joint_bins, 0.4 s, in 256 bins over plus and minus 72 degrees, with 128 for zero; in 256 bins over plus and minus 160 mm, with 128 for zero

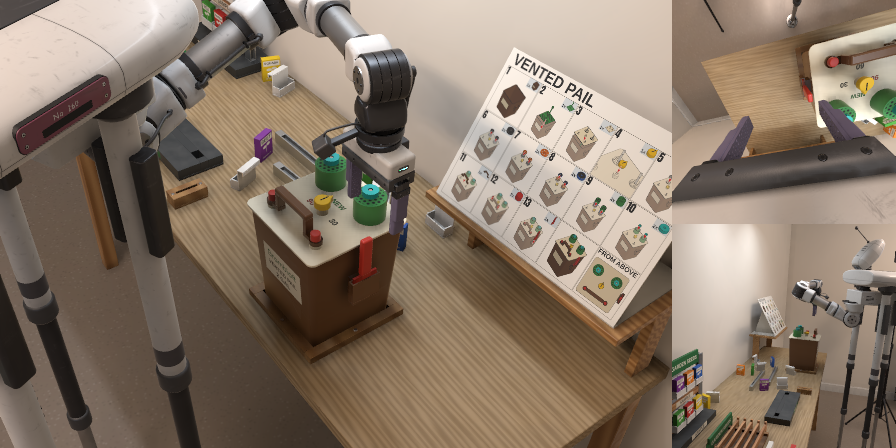R joints 16 112 76 112 64 94 -107, 334 -414 382, 1 0 -100, 42 91 1, 93. Torso joints 681. Base. Camera -476 -797 1117, 66 37 -65, 50 -87 1

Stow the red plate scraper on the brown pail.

129 129 128 127 127 128 127 255 128 128 128 128
